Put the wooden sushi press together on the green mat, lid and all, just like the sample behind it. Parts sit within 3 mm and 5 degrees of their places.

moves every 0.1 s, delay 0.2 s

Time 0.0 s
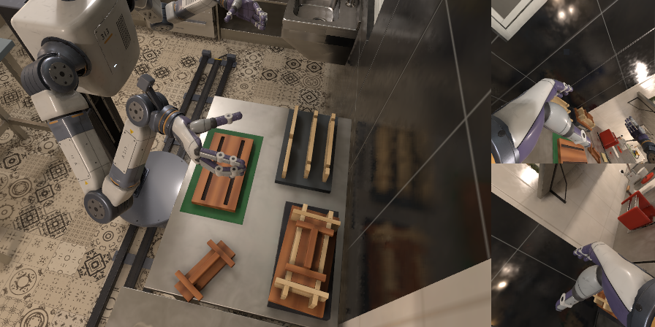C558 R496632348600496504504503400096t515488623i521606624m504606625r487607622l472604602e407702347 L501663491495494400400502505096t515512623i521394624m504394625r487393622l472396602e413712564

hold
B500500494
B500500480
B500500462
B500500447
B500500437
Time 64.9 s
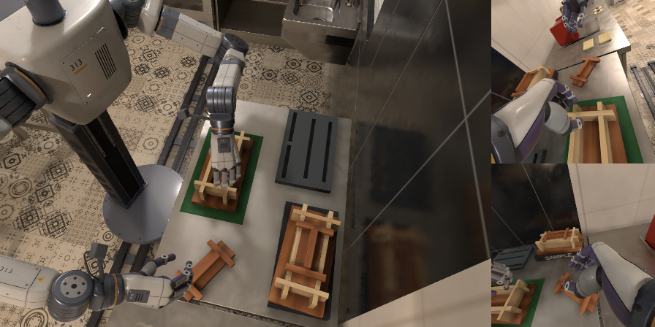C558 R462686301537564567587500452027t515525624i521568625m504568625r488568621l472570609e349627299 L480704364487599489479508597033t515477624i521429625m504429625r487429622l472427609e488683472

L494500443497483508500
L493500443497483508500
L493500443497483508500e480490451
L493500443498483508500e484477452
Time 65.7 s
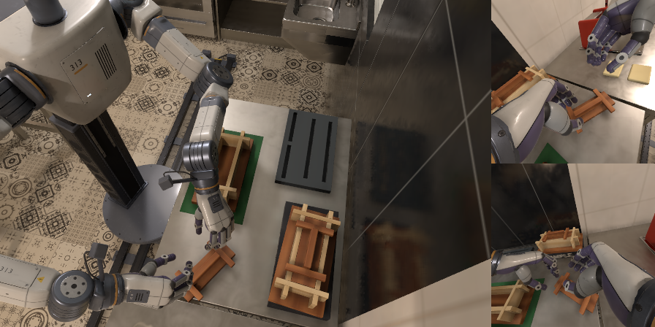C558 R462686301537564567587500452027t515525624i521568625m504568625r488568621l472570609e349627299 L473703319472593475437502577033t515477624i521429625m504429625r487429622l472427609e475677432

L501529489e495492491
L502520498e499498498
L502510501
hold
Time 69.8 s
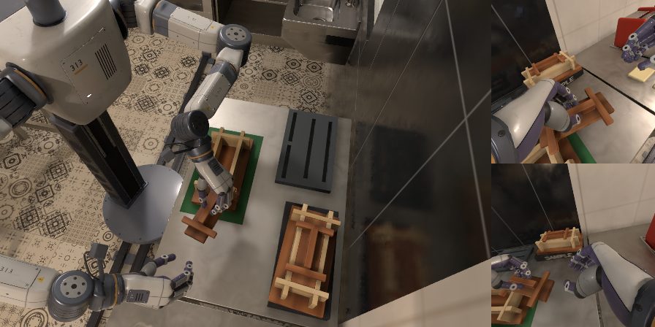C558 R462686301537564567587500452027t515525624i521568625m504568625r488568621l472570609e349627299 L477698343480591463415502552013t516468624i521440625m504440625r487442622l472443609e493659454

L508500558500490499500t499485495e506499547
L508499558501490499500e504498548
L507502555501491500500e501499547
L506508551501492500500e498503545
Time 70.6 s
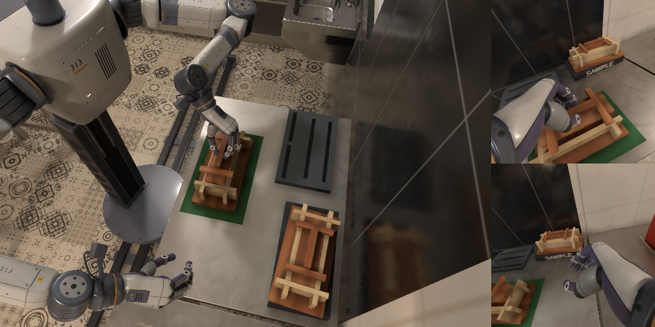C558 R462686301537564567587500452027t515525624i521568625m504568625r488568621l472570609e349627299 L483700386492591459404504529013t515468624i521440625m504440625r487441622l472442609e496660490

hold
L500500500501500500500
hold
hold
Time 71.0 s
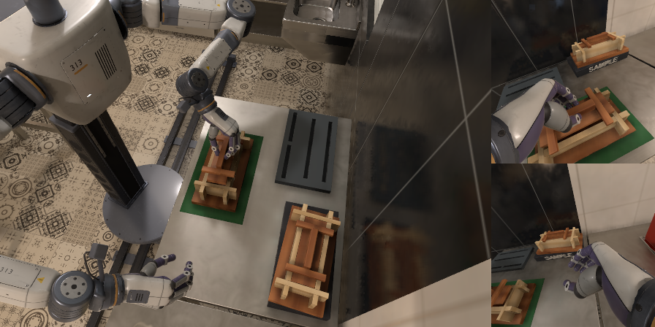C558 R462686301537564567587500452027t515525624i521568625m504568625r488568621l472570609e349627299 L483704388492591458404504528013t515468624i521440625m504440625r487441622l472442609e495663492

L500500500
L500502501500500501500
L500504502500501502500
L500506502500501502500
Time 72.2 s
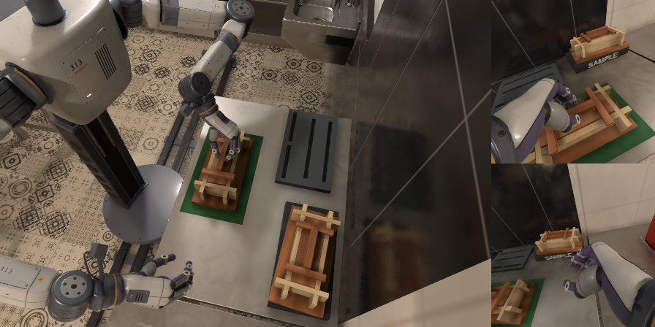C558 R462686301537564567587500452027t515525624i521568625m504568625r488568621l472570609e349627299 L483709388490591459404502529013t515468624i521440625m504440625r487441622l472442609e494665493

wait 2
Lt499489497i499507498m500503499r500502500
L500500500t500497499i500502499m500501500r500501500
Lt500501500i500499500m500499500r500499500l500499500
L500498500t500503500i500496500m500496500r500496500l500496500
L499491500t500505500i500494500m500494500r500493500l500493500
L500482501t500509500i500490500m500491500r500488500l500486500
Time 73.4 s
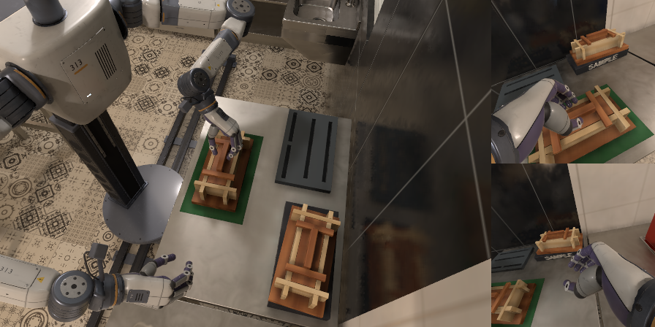C558 R462686301537564567587500452027t515525624i521568625m504568625r488568621l472570609e349627299 L483704389490591459404502529032t515477624i521429625m504431625r487430622l472429609e495662494

L509465540m500484500e490478546
L509468539r500492499l501495499e487480546
L507474532l500497499
L505481523
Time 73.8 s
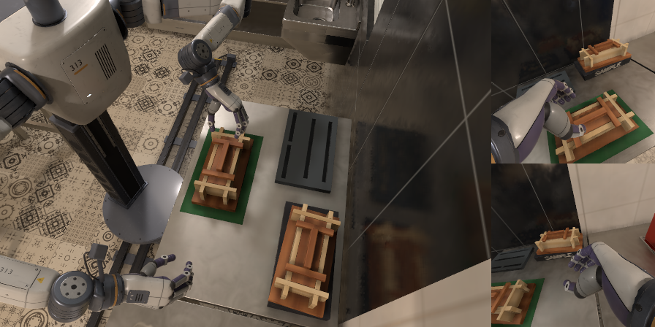C558 R462686301537564567587500452027t515525624i521568625m504568625r488568621l472570609e349627299 L486688400490591459404502529065t515493624i521413626m504413626r487413622l472411609e493653506

L503490512
hold
hold
hold
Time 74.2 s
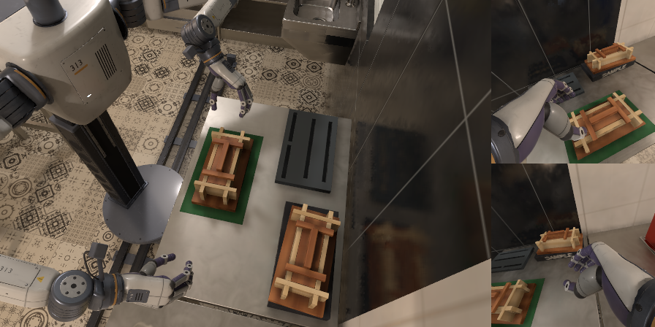C558 R462686301537564567587500452027t515525624i521568625m504568625r488568621l472570609e349627299 L488680410490591459404502529070t515496624i521411625m504410625r487410621l472409608e489648518

hold
hold
hold
hold
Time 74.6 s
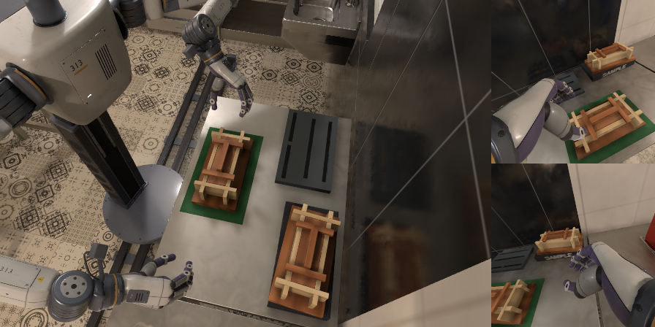C558 R462686301537564567587500452027t515525624i521568625m504568625r488568621l472570609e349627299 L488680410490591459404502529070t515496624i521411625m504410625r487410621l472408608e489648518

hold
hold
hold
hold
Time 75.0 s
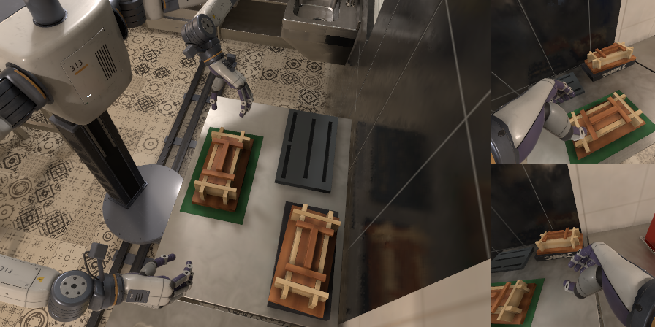C558 R462686301537564567587500452027t515525624i521568625m504568625r488568621l472570609e349627299 L488680410490591459404502529070t515496624i521411625m504410625r487410621l472408608e489648518

done
